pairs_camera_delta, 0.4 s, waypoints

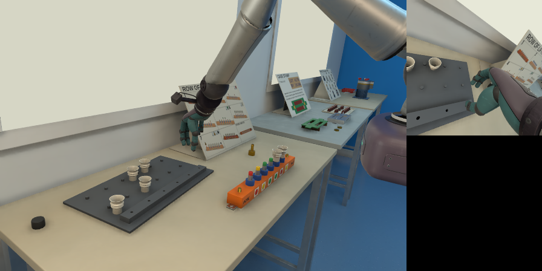R -44 28 963, -6 96 29, -44 -28 85, 43, tips 15 18 124, 24 75 125, 6 76 125, -10 40 66, -21 39 59. Base. Camera 418, 6 -95 -29

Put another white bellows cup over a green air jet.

position x=-145 y=+31 z=-9 rotation rx=+0.5 ry=-1.4 rz=-0.1 grip=+1 thumb thumb_x=+0 thumb_y=-1 thumb_z=+0 index index_x=+0 index_y=+0 index_z=+0 middle middle_x=+0 middle_y=+0 middle_z=+0 ring ring_x=+0 ring_y=+0 ring_z=+0 little little_x=+0 little_y=-1 little_z=-1 | base forward=+0 left=+0 turn_left=+0.0
